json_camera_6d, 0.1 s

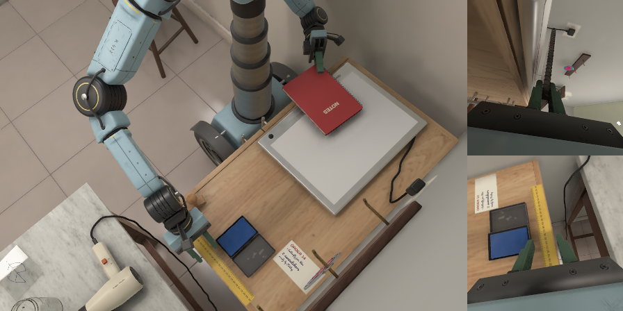R -76 258 987, 44 69 58, -74 65 -20, 44. L 277 -271 1170, 1 93 -37, -8 -36 -93, 13. Camera 1055, -8 -37 -93
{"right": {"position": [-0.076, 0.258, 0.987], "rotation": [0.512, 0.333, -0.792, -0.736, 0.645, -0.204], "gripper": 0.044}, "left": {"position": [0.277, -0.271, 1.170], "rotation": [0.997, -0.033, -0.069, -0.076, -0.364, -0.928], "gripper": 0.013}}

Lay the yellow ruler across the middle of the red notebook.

{"right": {"position": [-0.076, 0.260, 0.991], "rotation": [0.512, 0.333, -0.792, -0.736, 0.645, -0.204], "gripper": 0.044}, "left": {"position": [0.277, -0.270, 1.172], "rotation": [0.997, -0.032, -0.069, -0.076, -0.374, -0.924], "gripper": 0.000}}
